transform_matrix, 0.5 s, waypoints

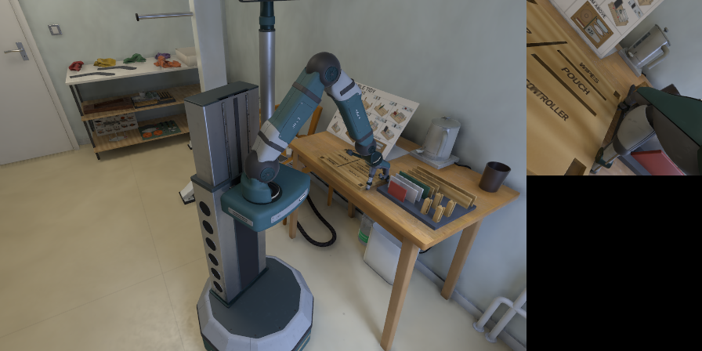R 295 466 766, 9 -2 -100, 36 93 1, 68, tips 13 -10 124, 14 102 125, 6 44 74. Base. Camera 593 -589 1475, -55 62 -56, 75 66 -2
matrix: -0.930 0.357 0.090 0.295 0.356 0.934 -0.024 0.466 -0.092 0.009 -0.996 0.766; gripper: 0.068; thumb: 0.013 -0.010 0.124; index: 0.014 0.102 0.125; middle: 0.006 0.044 0.074
base: 0.000 0.000 0.000

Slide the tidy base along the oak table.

matrix: -0.934 0.355 0.036 0.253 0.355 0.935 -0.007 0.482 -0.036 0.006 -0.999 0.766; gripper: 0.070; thumb: 0.016 -0.011 0.124; index: 0.016 0.105 0.125
